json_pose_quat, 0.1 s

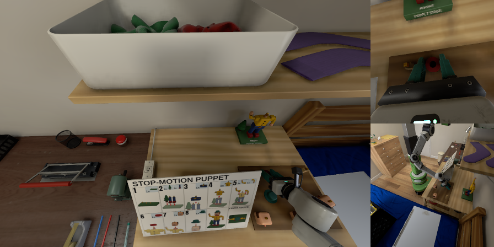R 817 -107 29, 67 27 -69, 38 -93 0, 37. Base. Head 20 53. Camera 512 220 668, 57 21 -80, 34 -94 0
{"arm": {"position": [0.817, -0.107, 0.029], "rotation": [0.075, -0.903, -0.177, -0.384], "gripper": 0.037}, "base": [0.000, 0.000, 0.000], "head": [0.346, 0.922]}

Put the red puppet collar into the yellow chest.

{"arm": {"position": [0.817, -0.107, 0.038], "gripper": 0.026}, "head": [0.344, 0.921]}
